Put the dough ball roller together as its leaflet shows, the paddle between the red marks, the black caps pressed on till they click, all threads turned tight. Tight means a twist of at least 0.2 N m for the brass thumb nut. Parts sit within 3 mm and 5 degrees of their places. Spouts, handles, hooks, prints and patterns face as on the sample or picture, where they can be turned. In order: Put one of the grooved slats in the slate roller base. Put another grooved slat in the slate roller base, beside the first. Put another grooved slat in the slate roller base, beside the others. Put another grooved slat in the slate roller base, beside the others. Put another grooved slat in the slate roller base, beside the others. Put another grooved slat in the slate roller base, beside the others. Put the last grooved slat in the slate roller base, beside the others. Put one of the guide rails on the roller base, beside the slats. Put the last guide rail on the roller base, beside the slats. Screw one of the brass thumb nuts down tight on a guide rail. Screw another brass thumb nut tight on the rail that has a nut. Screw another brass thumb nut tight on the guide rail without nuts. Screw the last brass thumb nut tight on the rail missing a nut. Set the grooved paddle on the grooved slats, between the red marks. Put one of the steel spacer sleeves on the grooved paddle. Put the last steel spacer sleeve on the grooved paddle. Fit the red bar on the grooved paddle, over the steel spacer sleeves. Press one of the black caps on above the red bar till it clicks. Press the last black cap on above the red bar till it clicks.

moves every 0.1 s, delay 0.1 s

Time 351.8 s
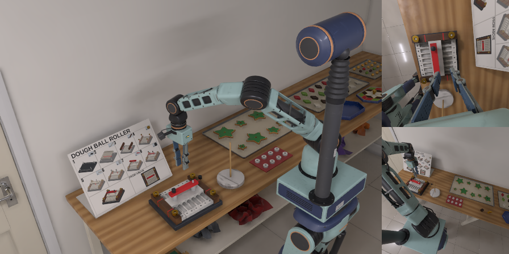C531 R476755593500600500430500571031e544653547

R522518541501497500500
R518520533
R514519526
R512521523500499500500
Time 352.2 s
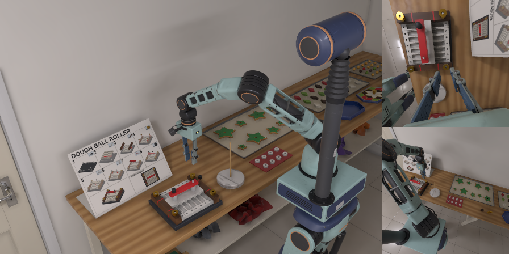C531 R485762609500600500427500569031e543652556

R512525523500498500500
R513533525e487514515
R514539525501499500500
R510538519
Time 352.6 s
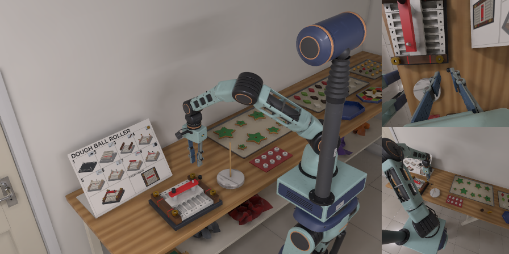C531 R491774620500600500426501567031e539656562

R506533512500499500500
R503524505
R501516502
R500507500
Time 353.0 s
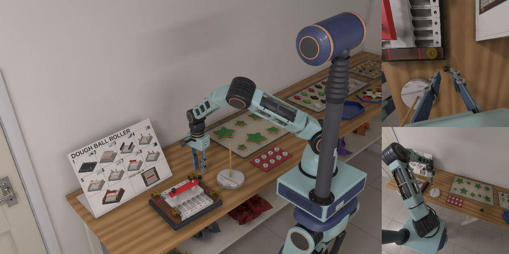C531 R493787624501600499425501566031e534663568

hold
hold
hold
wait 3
R500508500
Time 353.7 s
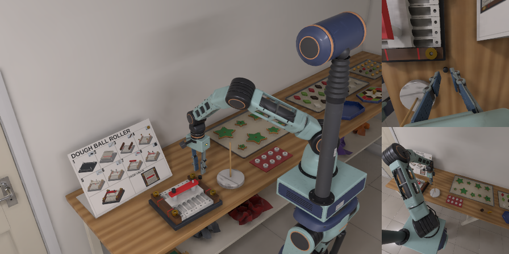C531 R493788624500600500425500566031e533664569

R500515501
R500517501
R500515501500500501500
R500512499
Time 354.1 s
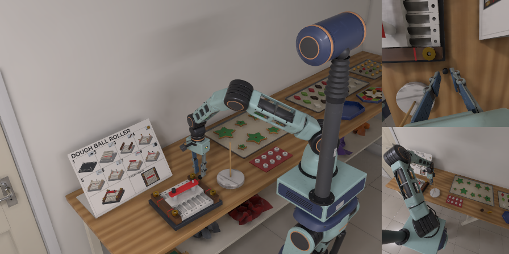C531 R493793625501600500425501566031e532666570

R500509500
R500506500
hold
hold
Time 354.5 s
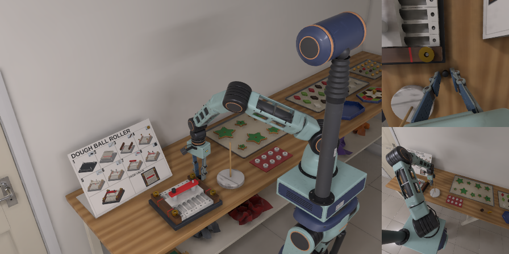C531 R493797624500600500425500566031e531668571

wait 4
R500500500500500500477
hold
hold
hold
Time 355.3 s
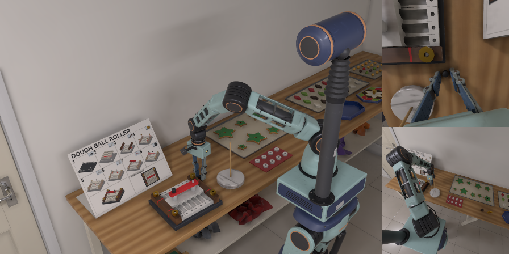C531 R493797624500600500425500566025e531668571

hold
hold
hold
hold
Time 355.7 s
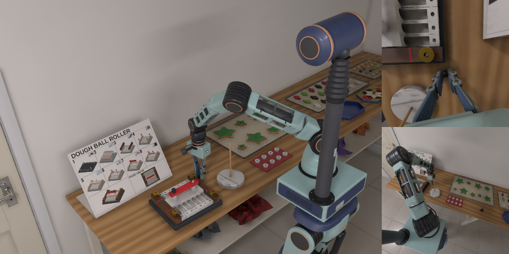C531 R493797624500600500425500566017e531668571

R500488500
R500475500
R500460497e512480487
R500450494
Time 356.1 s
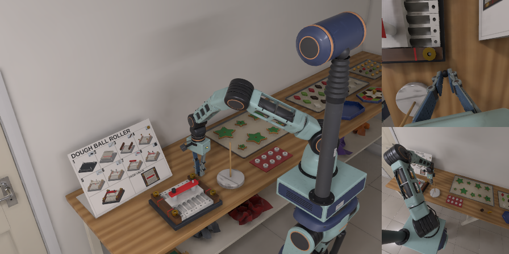C531 R493790624499600500425500566017e533665570

R497445485
R496448477500499499500
R494460469
R493475465
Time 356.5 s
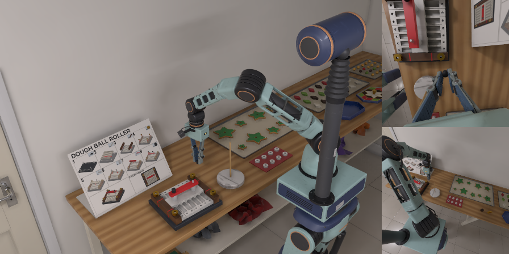C531 R492768617499600500425499566017e541653562

R493489467500499499500
R494497471
R493501467
R491502461499499500500e504500478
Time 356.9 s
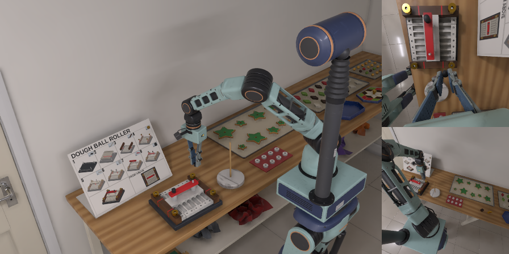C531 R489763603500600500424500565017e546649553

R492504461
R494507468
R496509481
R498510492
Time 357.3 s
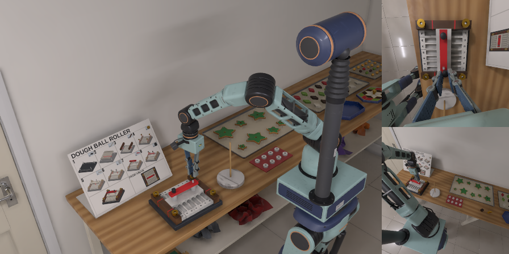C531 R486765588500600500423500564017e547650545

R499507498500499500500
hold
hold
hold
hold
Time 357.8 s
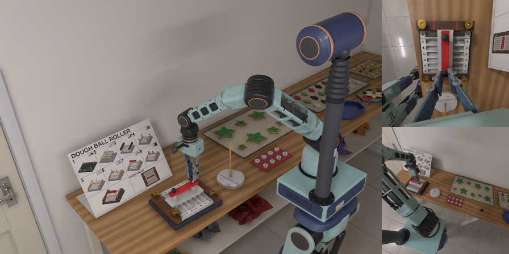C531 R486767587500600500423500564017e546651544

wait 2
R500503499
R500506499
R500507500
R500507500
R500505500
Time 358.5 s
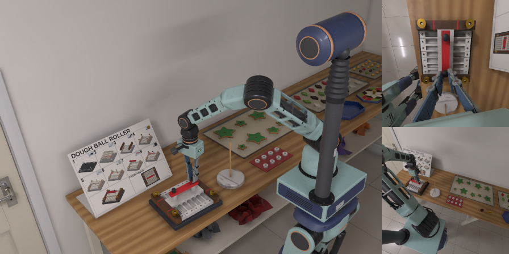C531 R486769587500600500423500564017e546652544

hold
hold
hold
R499503500
R499506500
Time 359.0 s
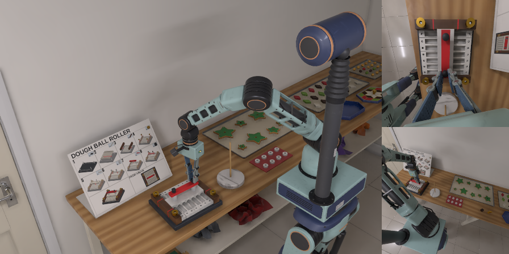C531 R486771587500600500423500564017e545652544

R500508500
R500511500
R500514500
R500516500
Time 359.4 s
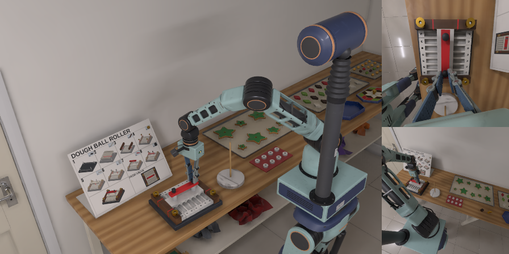C531 R486771587500600500423500564017e544652544

R500514500
hold
hold
R500506500
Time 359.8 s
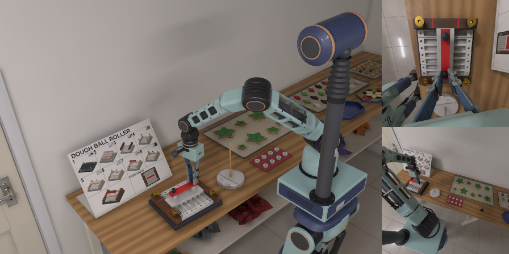C531 R486773587500600500423500564017e544653545

R500502500
R500498500
R500495500
hold
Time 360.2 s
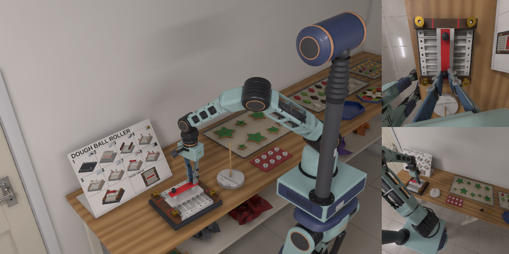C531 R486772587500600500423500564016e544653545

R500498500
hold
hold
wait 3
R500498500
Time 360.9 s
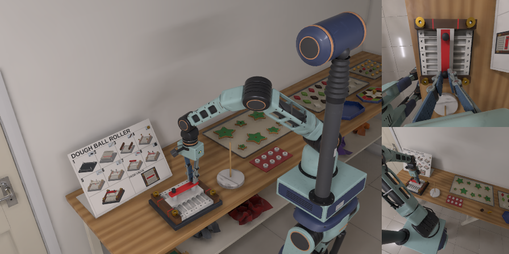C531 R486772587500600500423500564016e545652544

R500496500
hold
hold
hold
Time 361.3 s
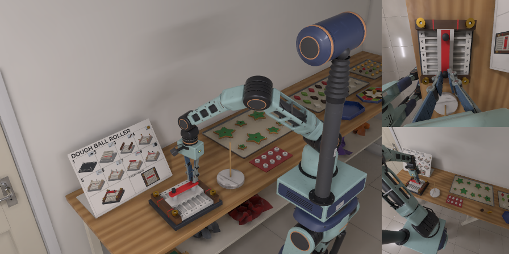C531 R486770587500600500423500564016e545652544

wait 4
R500503500
R500505500
R500506500
R500505499
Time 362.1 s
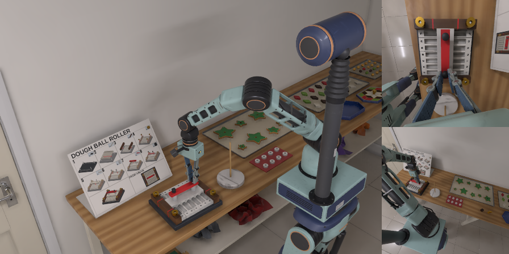C531 R486772587500600500423500564016e545652545

R500503499
hold
hold
R500501500500500500511
hold
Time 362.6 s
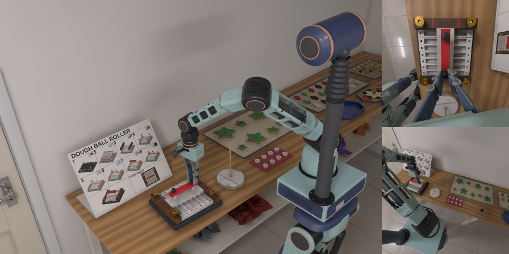C531 R486773587500600500423500564016e544653545

hold
hold
hold
hold
R500494499
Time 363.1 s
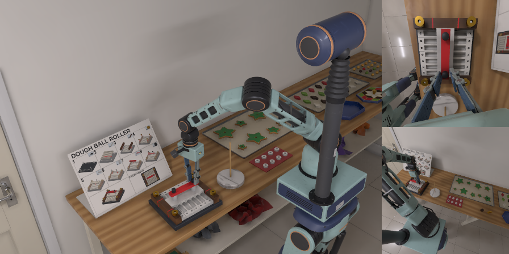C531 R486773587500600500423500564027e544653545

R500487499
R500485500
R500488501
R500493501
